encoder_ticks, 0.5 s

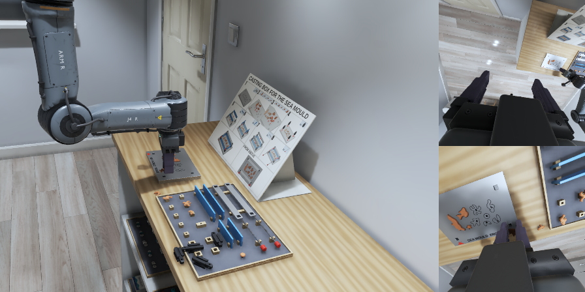R joints -5 5 -14 95 -67 -86 91, 328 -120 50, 1 0 -100, -17 -99 -1, 19. L joints 153 49 -142 106 -83 35 131, 440 374 555, 0 0 -100, 0 -100 0, 94. Torso joints 726. Base. Camera -6 -1152 665, 39 81 -44, 91 -40 8
1990,2102,1890,3132,1285,1066,3086,19,3791,2607,433,3256,1108,2449,3541,94,726,0,0,2048

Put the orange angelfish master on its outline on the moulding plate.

2005,2126,1846,3109,1328,1087,3106,18,3791,2607,433,3256,1107,2450,3540,94,726,0,0,2048
